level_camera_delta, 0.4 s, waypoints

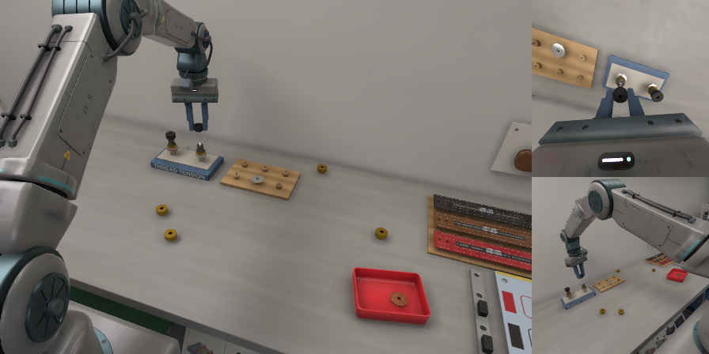R -164 478 889, 1 100 -1, -100 1 -5, 24. Base. Camera 1435, 2 58 81, 100 -3 0

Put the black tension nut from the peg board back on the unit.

R500530500500500500495 B500500500
